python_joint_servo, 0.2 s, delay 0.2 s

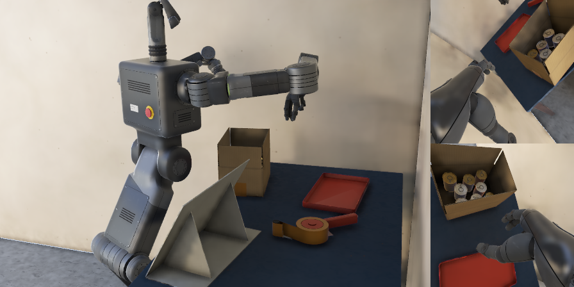R joints 101 54 -98 94 108 -74 -36, 461 -255 1083, -8 -28 -96, 27 92 -29, 62, tips 47 25 123, 25 107 122, 6 98 127, -10 39 78, -21 38 64. L joints 68 45 -50 81 96 -84 -44, 520 226 1082, 0 0 -100, -26 96 0, 96, tips 15 36 106, 21 -130 107, 4 -130 108, -13 -131 105, -31 -125 84. Torso joints 378. Base. Camera -1048 -1508 1592, 62 72 -30, 75 -66 -4
right.servo_j([1.769, 0.948, -1.716, 1.643, 1.889, -1.285, -0.628])
right.gripper.move(0.062)
right.move_thumb(0.047, 0.025, 0.123)
right.move_index(0.025, 0.107, 0.122)
right.move_middle(0.006, 0.098, 0.127)
right.move_ring(-0.010, 0.039, 0.078)
right.move_little(-0.021, 0.038, 0.064)
left.servo_j([1.188, 0.780, -0.869, 1.410, 1.678, -1.470, -0.775])
left.gripper.move(0.096)
left.move_thumb(0.015, 0.036, 0.106)
left.move_index(0.021, -0.130, 0.107)
left.move_middle(0.004, -0.130, 0.108)
left.move_ring(-0.013, -0.131, 0.105)
left.move_little(-0.031, -0.125, 0.084)
torso.move(0.378)
base.move(0.000, 0.000, 0.000)

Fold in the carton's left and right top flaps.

right.gripper.move(0.030)
right.move_thumb(0.059, 0.103, 0.075)
right.move_index(0.027, 0.143, 0.098)
right.move_middle(0.004, 0.152, 0.103)
right.move_ring(-0.018, 0.143, 0.099)
right.move_little(-0.041, 0.120, 0.088)
left.move_thumb(0.014, 0.036, 0.107)
left.move_index(0.021, -0.129, 0.107)
left.move_middle(0.004, -0.130, 0.109)
